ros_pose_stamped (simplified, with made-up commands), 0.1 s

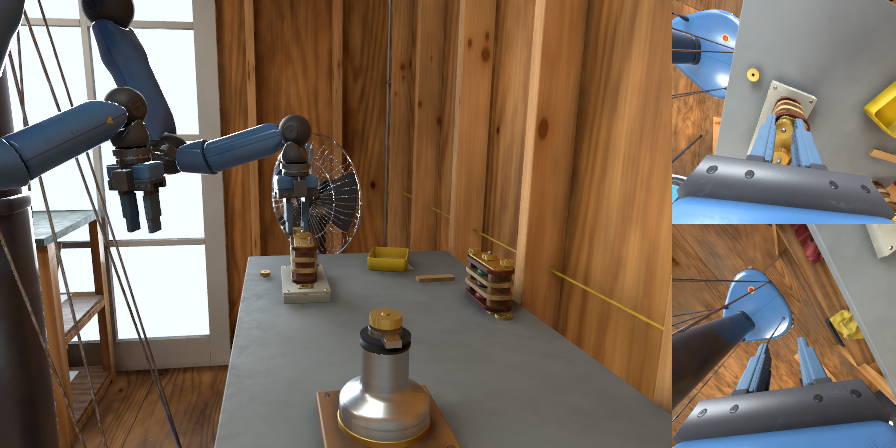R 197 -89 1033, 6 6 -100, 90 -43 3, 38. L 504 71 988, 0 0 -100, 98 18 0, 25. Base. Camera 440 -1072 1227, 13 97 -20, 99 -14 0
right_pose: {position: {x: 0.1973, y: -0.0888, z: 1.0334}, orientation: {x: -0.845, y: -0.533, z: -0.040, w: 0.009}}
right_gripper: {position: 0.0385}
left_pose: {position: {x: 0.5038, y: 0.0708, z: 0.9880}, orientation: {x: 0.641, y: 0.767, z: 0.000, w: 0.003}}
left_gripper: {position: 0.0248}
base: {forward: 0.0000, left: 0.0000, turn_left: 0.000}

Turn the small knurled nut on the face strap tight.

right_pose: {position: {x: 0.1974, y: -0.0891, z: 1.0334}, orientation: {x: -0.845, y: -0.533, z: -0.040, w: 0.010}}
left_pose: {position: {x: 0.5032, y: 0.0701, z: 0.9878}, orientation: {x: 0.803, y: 0.596, z: -0.001, w: 0.002}}
left_gripper: {position: 0.0101}
